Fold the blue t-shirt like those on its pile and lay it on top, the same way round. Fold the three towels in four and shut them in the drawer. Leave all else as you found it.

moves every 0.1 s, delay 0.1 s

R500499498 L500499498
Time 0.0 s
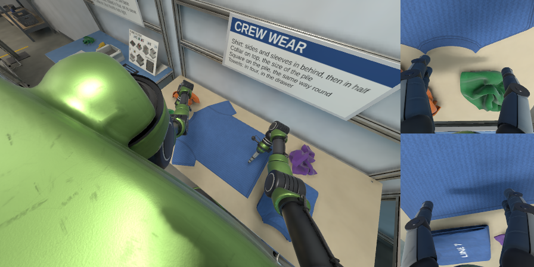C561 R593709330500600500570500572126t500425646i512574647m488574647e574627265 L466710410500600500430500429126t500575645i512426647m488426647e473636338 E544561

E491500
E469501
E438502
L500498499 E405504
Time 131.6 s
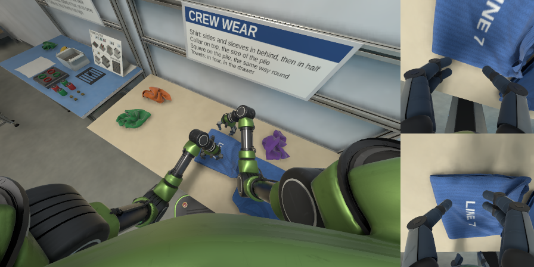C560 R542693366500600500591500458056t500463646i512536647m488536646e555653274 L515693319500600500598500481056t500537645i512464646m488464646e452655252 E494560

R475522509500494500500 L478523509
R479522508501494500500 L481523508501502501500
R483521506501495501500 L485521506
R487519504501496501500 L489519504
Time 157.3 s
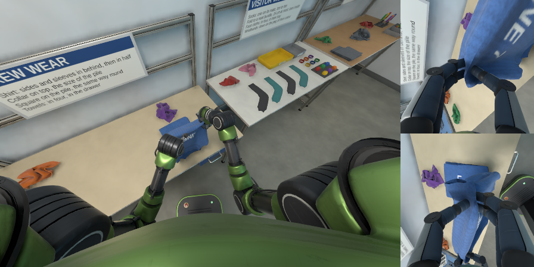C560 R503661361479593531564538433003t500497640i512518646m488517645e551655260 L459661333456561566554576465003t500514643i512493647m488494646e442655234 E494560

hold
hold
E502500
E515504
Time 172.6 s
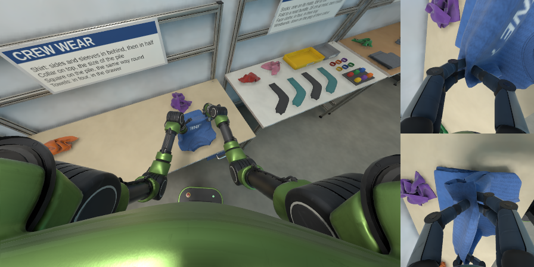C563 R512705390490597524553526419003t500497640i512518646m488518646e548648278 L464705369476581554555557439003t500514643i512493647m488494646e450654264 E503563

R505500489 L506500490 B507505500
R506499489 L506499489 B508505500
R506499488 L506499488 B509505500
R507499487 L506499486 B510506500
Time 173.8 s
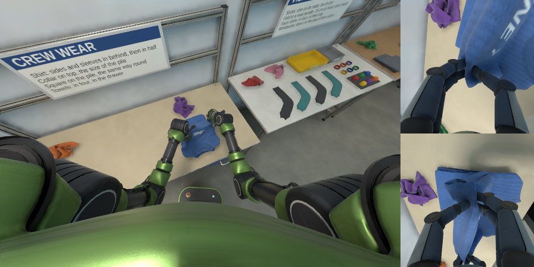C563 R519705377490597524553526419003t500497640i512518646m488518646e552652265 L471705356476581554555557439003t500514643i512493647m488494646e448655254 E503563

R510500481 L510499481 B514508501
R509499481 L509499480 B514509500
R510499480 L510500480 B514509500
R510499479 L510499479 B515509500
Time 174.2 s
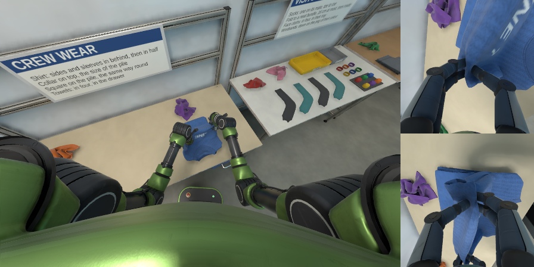C563 R522705371490597524553526419003t500497640i512518646m488518646e554654259 L474705350476581554555557439003t500514643i512493647m488494646e447655250 E503563

R511499479 L510500479 B515508500
R511500479 L511499480 B515508500
R511500480 L511500480 B514509500
R511500479 L511499480 B514509500
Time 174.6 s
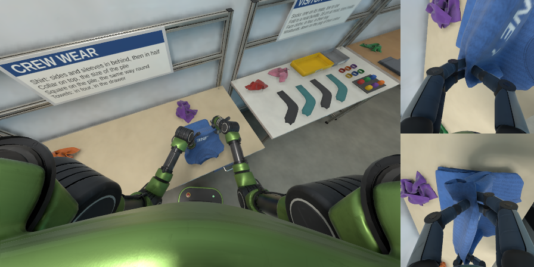C563 R526705365490597524553526419003t500497640i512518646m488518646e555655252 L478705344476581554555557439003t500514643i512493647m488494646e445655246 E503563

R510499479 L510499479 B515508500
R510499479 L510499479 B515508500
R511499480 L510500480 B514509500
R510499481 L510500481 B514509500
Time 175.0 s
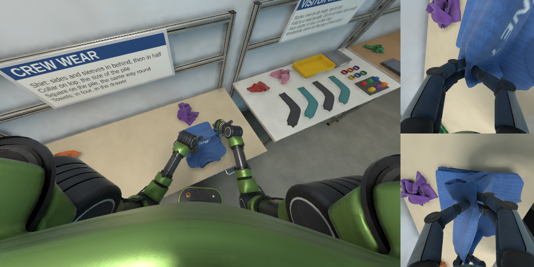C563 R529705359490596524553526419003t500497640i512518646m488518646e557655245 L482705337476581554555557439003t500514643i512493647m488494646e443655243 E503563

R509499480 L510499480 B514508500
R509499481 L510499481 B513507500
R510500481 L510500481 B512507500
R510499482 L509500482 B512508500
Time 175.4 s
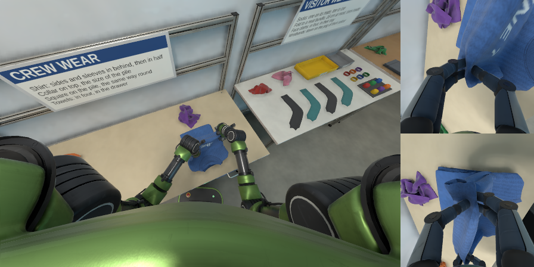C563 R533705352490597524553526419003t500497640i512518646m488518646e557655239 L485705331476581554555557439003t500514643i512493647m488494646e440654240 E503563

R509500483 L509499482 B512507500
R508499484 L508499484 B512507500
R508500485 L508500484 B511506500
R508500485 L507500485 B510506500
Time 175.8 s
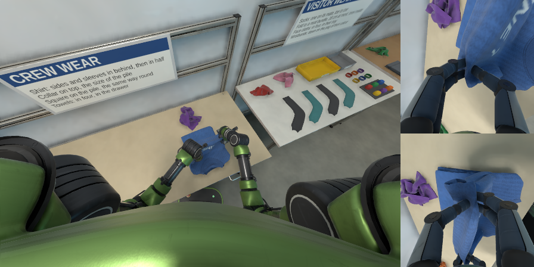C563 R536705347490596524553526419003t500497640i512518646m488518646e557654234 L488705326476581554555557439003t500514643i512493647m488494646e438654239 E503563

R507499485 L507499485 B510506501
R507499486 L507499486 B509506500
R506499487 L506499488 B508505500
R506499488 L505500489 B508504500
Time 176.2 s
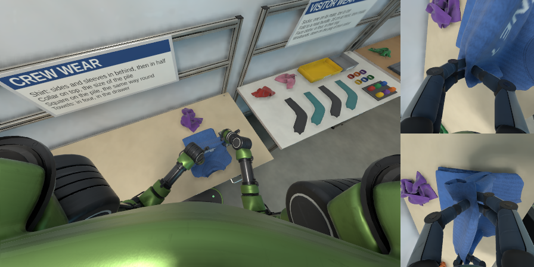C563 R538705343490597524553526419003t500497640i512518646m488518646e557654229 L490705321476581554555557439003t500514643i512493647m488494646e436654238 E503563

R505499489 L505499489 B507504500
R505500491 L505500490 B506504500
R504500492 L504500491 B505503500
R503499492 L503500492 B505502500
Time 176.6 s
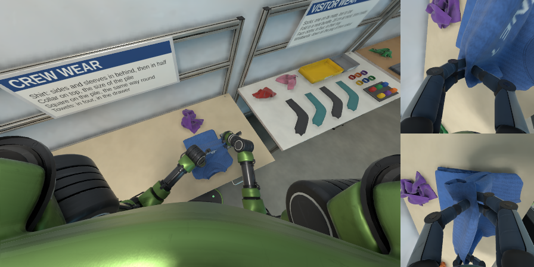C563 R540705339490597524553526419003t500497640i512518646m488518646e557653225 L492705318476581554555557439003t500514643i512493647m488494646e435654238 E503563

R503499493 L503499493 B504502500
L502499495 B503502500
R502499496 L501499496
hold
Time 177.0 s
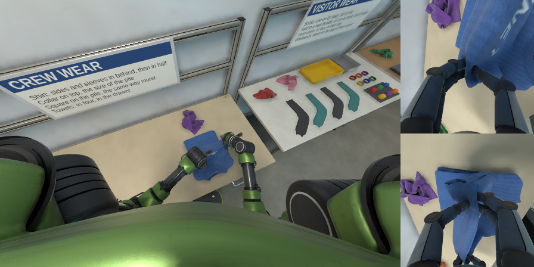C563 R541705337490597524553526419003t500497640i512518646m488518646e557653223 L493705316476581554555557439003t500514643i512493647m488494646e434653238 E503563

hold
hold
hold
hold
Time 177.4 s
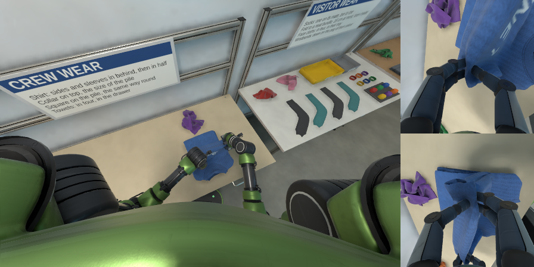C563 R541705337490597524553526419003t500497640i512518646m488518646e557653223 L493705316476581554555557439003t500514643i512493647m488494646e434653238 E503563

hold
hold
hold
hold
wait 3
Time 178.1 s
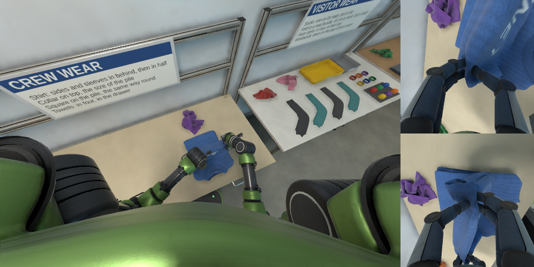C563 R541705337490597524553526419003t500497640i512518646m488518646e557653223 L493705316476581554555557439003t500514643i512493646m488494646e434653238 E503563

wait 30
R498504503499500500500 L498504504498500499500
R495510508 L495510509496500498500
R493515513498500499500 L493515513494500497500
R492517516497500499500 L492517516493500497500
R492519518497500498500 L492518518492500496500
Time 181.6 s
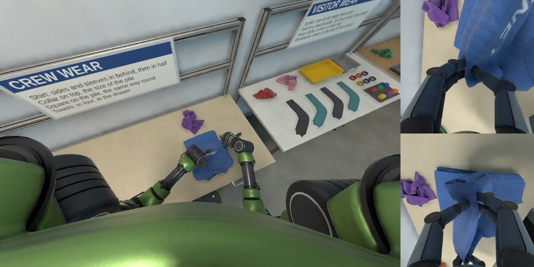C563 R540708339490597523553525419003t500497640i512518646m488518646e557653226 L492708318478583551556554437003t500514643i512494646m488494646e435654238 E503563

R491520518497501499500 L491519519491500496500
R490521519497501499500 L491521519490500496500
R490521520496501499500 L491521520490500496500
R490521520496500498500 L490522520490500495500
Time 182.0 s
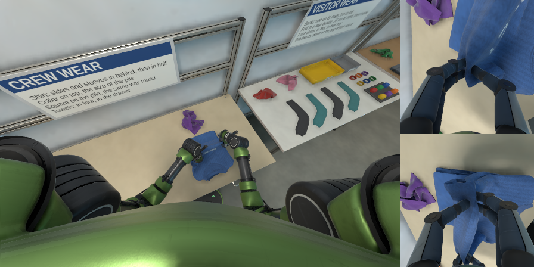C563 R537714345492598519553521418003t500497640i512518646m488518646e557655234 L489714324481589542558545432003t500514643i512494646m488494646e441654241 E503563

R490522520496500498500 L490521521490500495500
R490521519495500498500 L490521521489500495500
R491521518495500498500 L490520520489500495500
R491519518495500498500 L491520518489500495500
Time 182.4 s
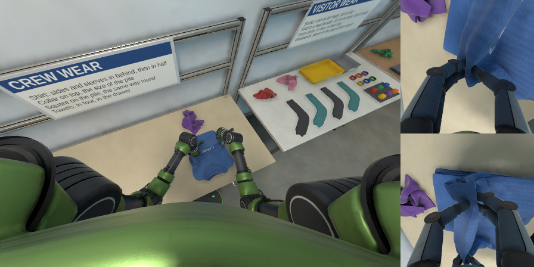C563 R534722352494599514554515417003t500497640i512518646m488518646e556655245 L486722331486594532560533427003t500514643i512494646m488494646e446655249 E503563

R492519517495500498500 L491519517489500495500
R492517517494500497500 L492517516489500495500i500526485
R493516515495500497500 L492516516490500496500
R493514514495501498500 L493515514491500496500
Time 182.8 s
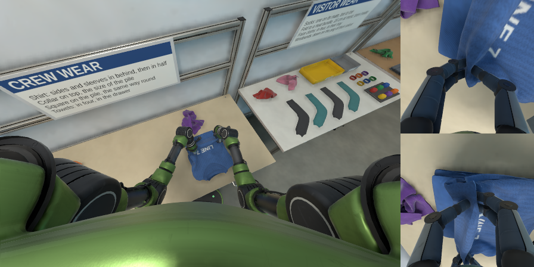C563 R531729358496600508554508416003t500498640i512518646m488518646e555654255 L484729337492598519562520424003t500514643i512494646m488494646e450654259 E503563

R494513512495501498500 L494513513491500496500
R495511511496500498500 L495511511492500496500
R496509508497500499500 L495509509493500497500
R497506505498500499500 L497506506
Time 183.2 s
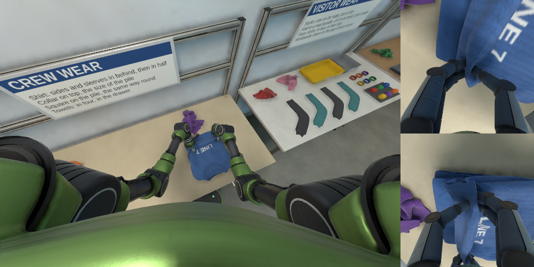C563 R529734362499600502554502416003t500498640i512518646m488518646e553652265 L482734341496600509562509422002t500514643i512494646m488495646e452653269 E503563

hold
hold
hold
hold
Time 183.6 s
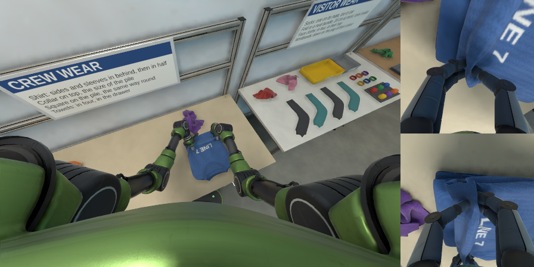C563 R529735363500600500554500416003t500498640i512518646m488518646e552652268 L481735342498600505563505422002t500514643i512494646m488495646e452652273 E503563

hold
R500499500
hold
hold
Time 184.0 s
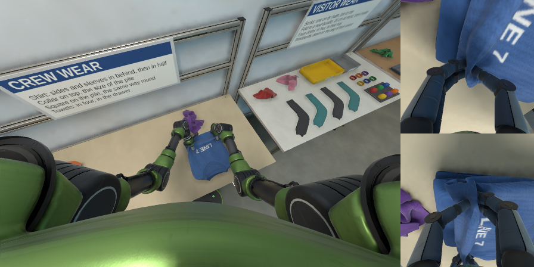C563 R529735364500600500554500416003t500498640i512518646m488518646e552652268 L481735343498600505563505422002t500514643i512494646m488495646e452652273 E503563

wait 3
R500501499 L500501499498500499500
R500503499 L500503499497500498500
R500505499 L500505499496500498500
R500505498 L500505499496500498500
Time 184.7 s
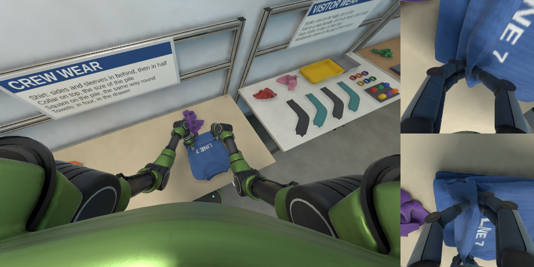C563 R529736364500600500554500416003t500498640i512518646m488518646e552652268 L481736343498600504563504422002t500514643i512494646m488495646e452651275 E503563

hold
R501501499
hold
R500500499
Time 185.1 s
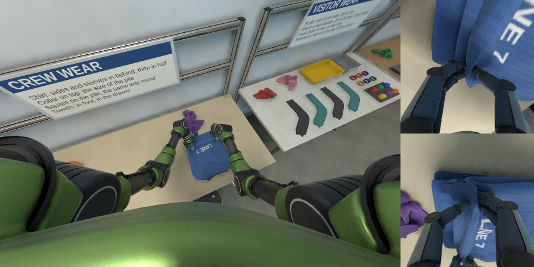C563 R529737363500600500554500416003t500498639i512518646m488518646e552651268 L481737342500600500563500422002t500514643i512494646m488495646e453650277 E503563

hold
L500500499
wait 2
R499500501t500516491i500479491m500479491 L498500501t500475487i500521488m500520489
R498500503t500497500i500495497m500494497 L496500503t500493497i500501497m500500497
R497500504t500473506i500513501m500513501 L495500505t500516502i500477501m500476501
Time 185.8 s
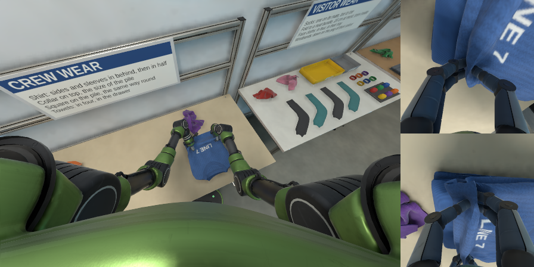C563 R529737364500600500554500416003t500498639i512518646m488518646e552651269 L481737342500600500563500422002t500514643i512494646m488495646e453650277 E503563

R497500504t500465506i500519501m500520501 L496501504t500525503i500472501m500469501
R497499503t500465503i500521501m500522501 L497501503t500528502i500468500m500469500
R498499503t500482500i500512500m500512500 L497500503i500483500m500484500
R498499502t500495500i500504500m500504500 L497499503t500505500m500494500
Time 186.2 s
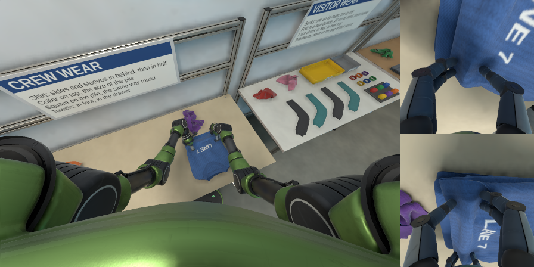C563 R528737365500600500554500416050t500466646i512533647m488534647e552651270 L480738344500600500563500422050t500535646i512469647m488467647e452650279 E503563

R498499502 L498499503t500499500i500499500m500500501
R498499502 L498499503i500501500m500501500
R498499503t500501500 L497499503t500498500
R498499503 L497499503
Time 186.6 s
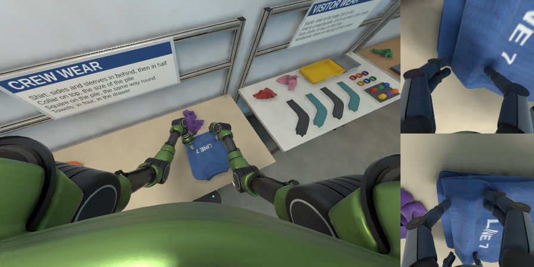C563 R527737366500600500554500416060t500461646i512538647m488538647e551650272 L479737345500600500563500422061t500540645i512462647m488462647e452649280 E503563

R498499502 L497499503
R498500502 L497499503
R498500502 L497499502
hold
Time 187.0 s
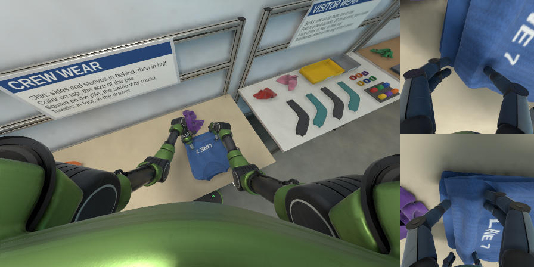C563 R527737367500600500554500416059t500461645i512538647m488538647e551650273 L478737347500600500563500422060t500539645i512462647m488462647e452649281 E503563

hold
hold
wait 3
R500495499 L500494500
R500490500 L500488500t500499501
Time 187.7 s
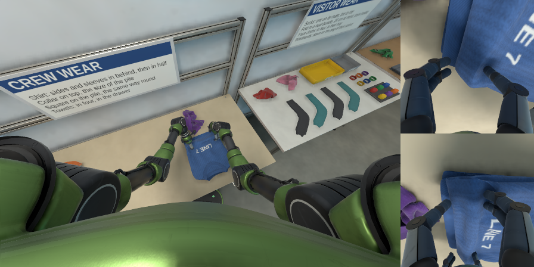C563 R526738368500600500554500416059t500461645i512538647m488538647e551650274 L477737347500600500563500422060t500539645i512462647m488462647e452649282 E503563

R499486500 L499481501
R499484500 L499478501
R499482500 L499479501503500501500t500500499
R499481500 L499481502505500503500t500500499
